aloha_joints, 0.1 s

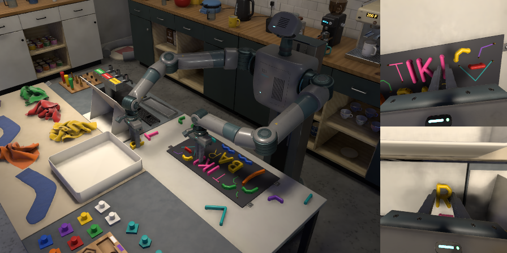R joints 92 41 -116 61 -76 69 24, 730 -436 17, 0 0 -100, -12 -99 0, 46. L joints 76 5 -88 89 -104 90 83, 564 -86 26, 1 0 -100, -1 -100 0, 10. Torso joints 638. Base. Camera 1480 905 1171, -54 -62 -57, -75 66 -1
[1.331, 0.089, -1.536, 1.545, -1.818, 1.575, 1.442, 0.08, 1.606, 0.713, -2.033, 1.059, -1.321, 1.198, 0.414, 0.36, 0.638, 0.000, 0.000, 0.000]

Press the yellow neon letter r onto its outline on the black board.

[1.327, 0.088, -1.541, 1.542, -1.820, 1.573, 1.441, 0.00, 1.602, 0.713, -2.033, 1.056, -1.319, 1.196, 0.410, 0.25, 0.637, 0.000, 0.000, 0.000]
